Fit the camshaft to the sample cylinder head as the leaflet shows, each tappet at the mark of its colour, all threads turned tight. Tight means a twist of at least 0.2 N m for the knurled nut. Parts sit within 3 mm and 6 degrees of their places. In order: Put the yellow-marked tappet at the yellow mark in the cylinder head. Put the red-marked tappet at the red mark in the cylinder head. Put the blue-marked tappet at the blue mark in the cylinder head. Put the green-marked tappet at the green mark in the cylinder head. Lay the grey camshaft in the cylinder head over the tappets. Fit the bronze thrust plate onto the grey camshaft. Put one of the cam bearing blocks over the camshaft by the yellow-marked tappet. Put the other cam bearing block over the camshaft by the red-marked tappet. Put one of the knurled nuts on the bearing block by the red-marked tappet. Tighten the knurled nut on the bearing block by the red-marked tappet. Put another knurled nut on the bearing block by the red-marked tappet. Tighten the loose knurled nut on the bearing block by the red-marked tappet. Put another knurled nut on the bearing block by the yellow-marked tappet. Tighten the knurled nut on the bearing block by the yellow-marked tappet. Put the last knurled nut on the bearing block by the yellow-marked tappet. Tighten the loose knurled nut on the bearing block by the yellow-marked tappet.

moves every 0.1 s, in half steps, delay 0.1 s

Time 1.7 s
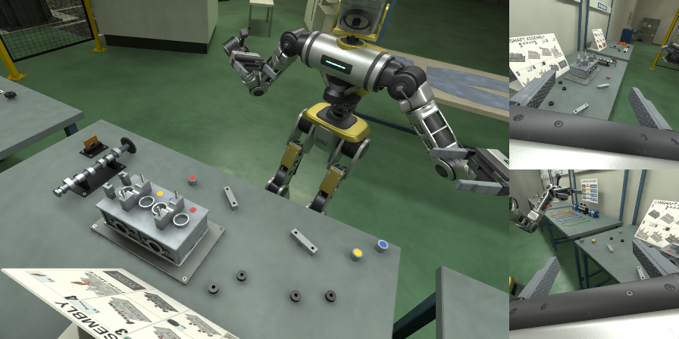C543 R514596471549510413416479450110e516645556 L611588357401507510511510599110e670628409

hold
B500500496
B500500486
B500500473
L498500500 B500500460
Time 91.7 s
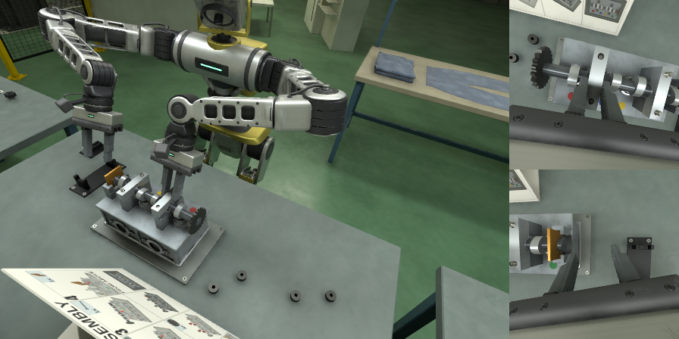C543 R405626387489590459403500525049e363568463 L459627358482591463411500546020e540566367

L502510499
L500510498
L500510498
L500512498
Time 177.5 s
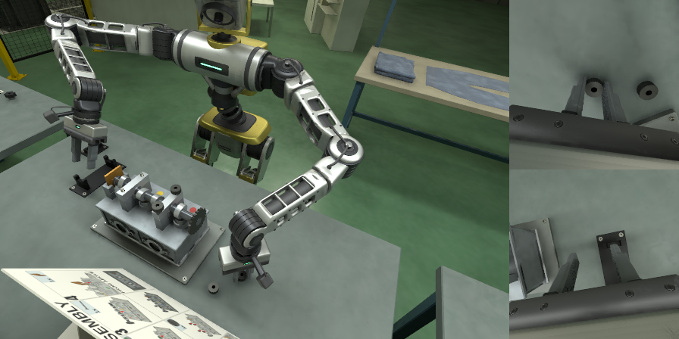C543 R387641396481590462410500544049e358576476 L506668329500600500404500471025e561599373

L498440501498498501500
L491412504493494504500e518462500
L482396508490490508500
L470390514485488513500
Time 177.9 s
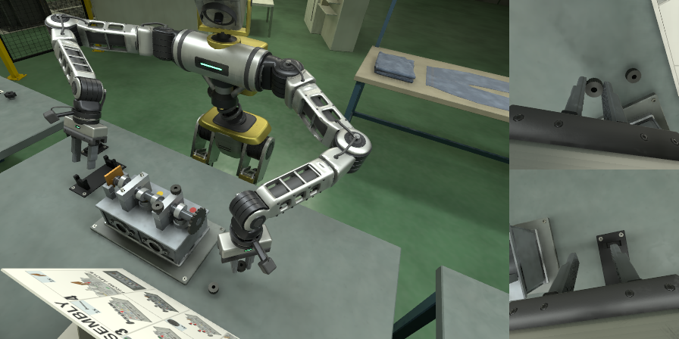C543 R387641396481591462410500544049e358576476 L504654330498600496405496468025e564595374

L459392519479486518500
L445398526477484521500
L435406532477484521500
L427416538479484520500
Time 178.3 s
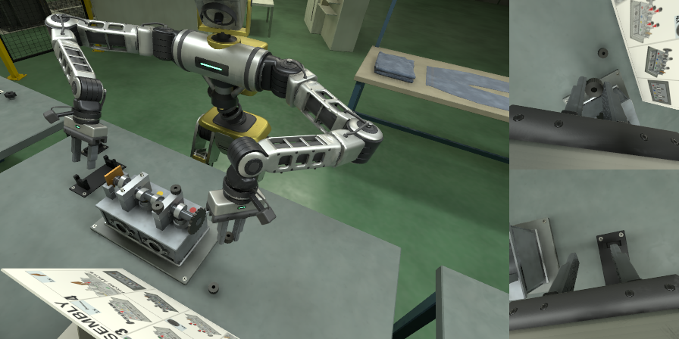C543 R387641396481590462410500544049e358576476 L494630335485597479411477460025e568588375

L422424545486482517500
L418434553497482512500
Re500500500 L414444558507482506500e419470469
L413456564517482498500
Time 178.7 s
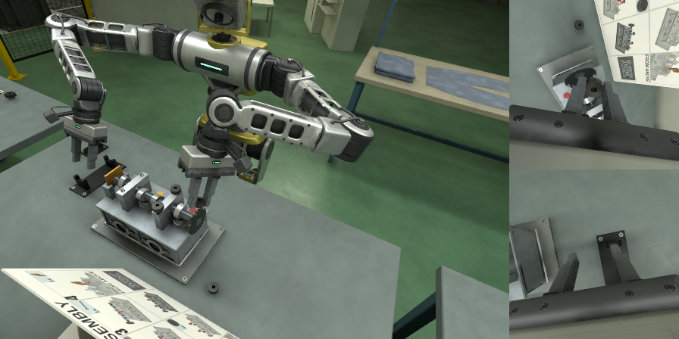C543 R387641396481590462410500544049e358576476 L476614346479593469421465450025e560584371

L412464568525482489500
L409476571528484486500e374464487
L409486573530486485500e385444502
L409500573526486486500e390448513
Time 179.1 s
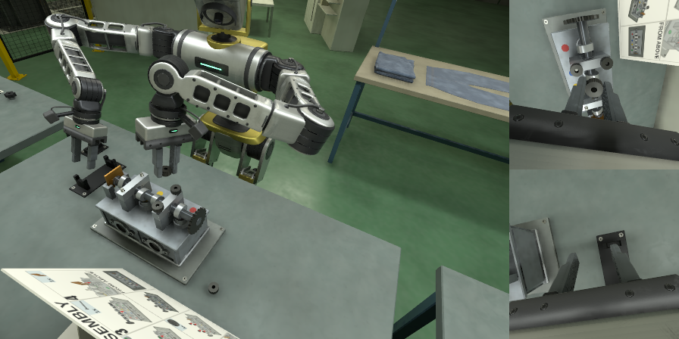C543 R387641396481590462410500544049e358576476 L456607361490598485426482435025e535576365

L412516568522486487500e395480519
L429546555516488492500
L450568538509492496500
L475568519504496499500
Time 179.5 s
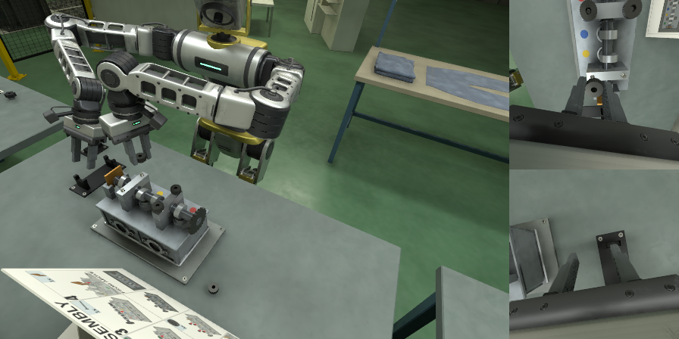C543 R386641396481590462410500544049e358576476 L439614374500600499432499427025e512571368

L493554504
L500530500
hold
hold
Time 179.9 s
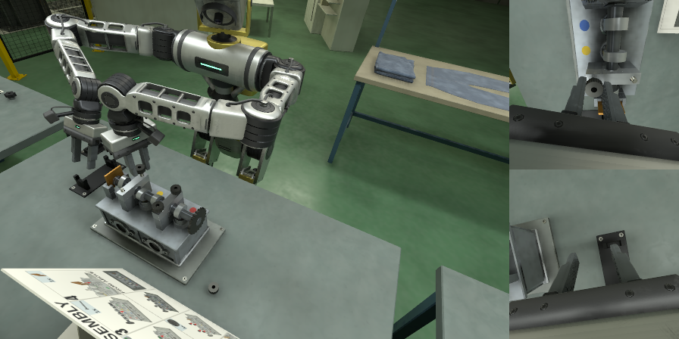C543 R387641396481590462410500544049e358576476 L437623376500600500433500426025e509577369

hold
L500500500
L500504500
L500508500
L500510500
L500510500
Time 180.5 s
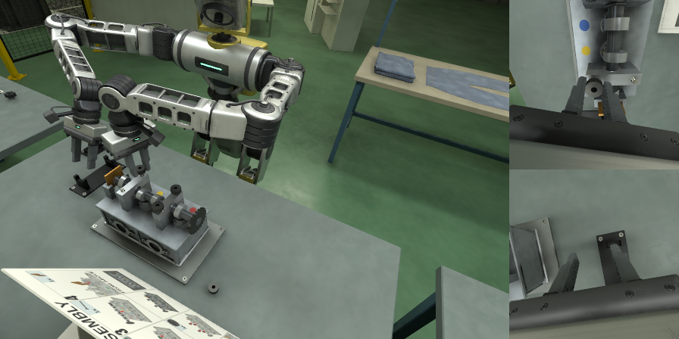C543 R387641396481590462410500544049e358576476 L437624376500600500433500426025e509577368

L500510500
L500506500498500500500
hold
hold
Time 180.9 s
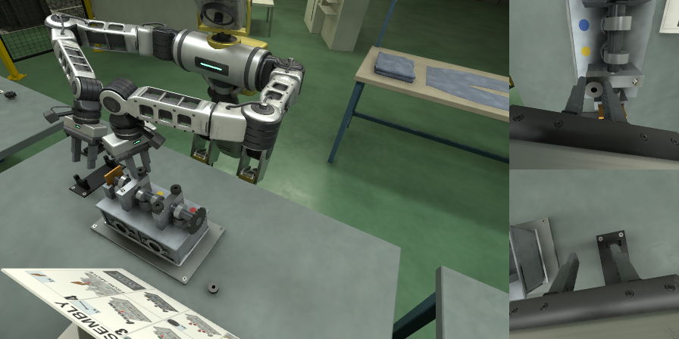C543 R387641396481590462410500544049e358576476 L437626376500600500433500426025e509578368

L500504500500540500500
L500504498500582500500
L500504500500602500500
L500504500500610500500
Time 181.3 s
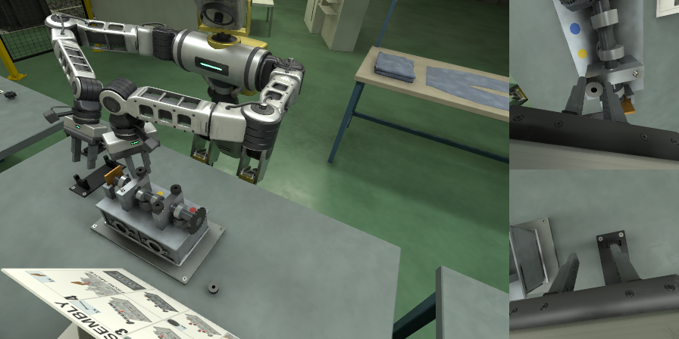C543 R387641396481590462410500544049e358576476 L437626376500600500414500449025e509578368

L500504500500614502500
L500504500500614502500
L500504500500614500500
L500504500500614500500
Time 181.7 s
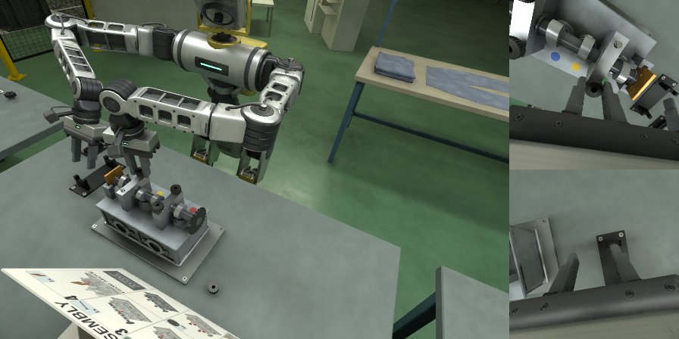C543 R387641396481590462410500544049e358576476 L437626376500600500405500531025e509579368

L500504500500614502500
L500504500500614502500
L500504500500614500500
L502504500500616500500
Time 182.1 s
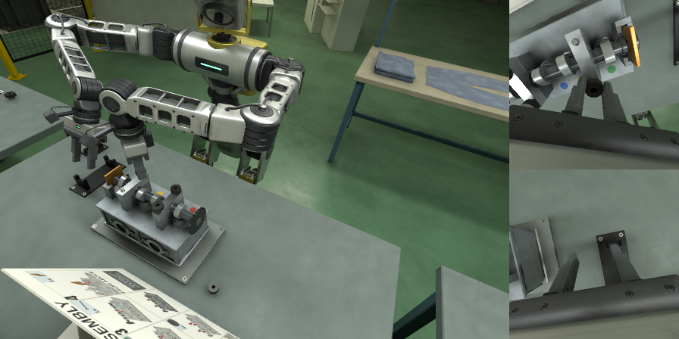C543 R387641396481590462410500544049e358576476 L437626376500600500461500592025e509579368

L502504500502616500500
L502504500502614500500
L502504500500614500500
L502504500500614500500
